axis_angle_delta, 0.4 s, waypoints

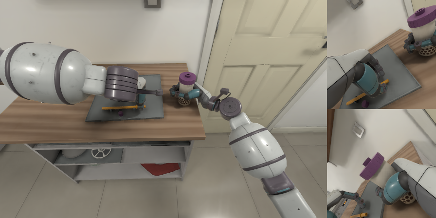R 731 163 57, -35 93 -12, 94 35 -1, 0, tips 30 49 148, 30 67 150, 6 58 148. L 626 275 52, 13 5 -99, -91 -40 -14, 26, tips 22 -35 153, 30 -81 154, 6 -81 154. Camera 230 27 484, 65 24 -72, 34 -94 0

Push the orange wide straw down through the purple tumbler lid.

right position: 0.0 0.0 0.0; rotation: 0.52 0.85 -0.04 0.4; thumb: 0.3 2.1 -0.8; index: -0.1 -1.5 -0.6; middle: 0.0 0.0 0.0
left position: 0.1 -0.1 -1.9; rotation: -0.15 0.99 0.00 2.6; gripper: 1.7; thumb: 0.0 -0.4 0.0; index: 0.0 0.5 0.0; middle: 0.0 0.5 0.0
